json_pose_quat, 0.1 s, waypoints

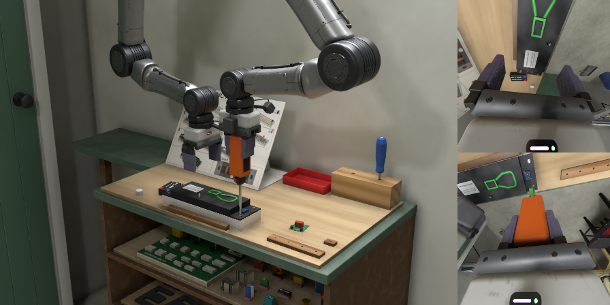R 58 -169 236, 0 0 -100, 16 -99 0, 42. L 65 -4 161, 0 0 -100, -99 -17 0, 94. Base. Camera -922 -1266 737, 62 72 -33, 76 -65 -1
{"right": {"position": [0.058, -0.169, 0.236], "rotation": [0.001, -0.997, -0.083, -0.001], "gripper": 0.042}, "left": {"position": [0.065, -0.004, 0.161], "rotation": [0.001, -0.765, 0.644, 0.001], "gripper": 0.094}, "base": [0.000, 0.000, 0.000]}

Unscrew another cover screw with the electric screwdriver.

{"right": {"position": [0.058, -0.168, 0.230], "gripper": 0.032}, "left": {"position": [0.065, -0.003, 0.161]}, "base": [0.000, 0.000, -0.001]}
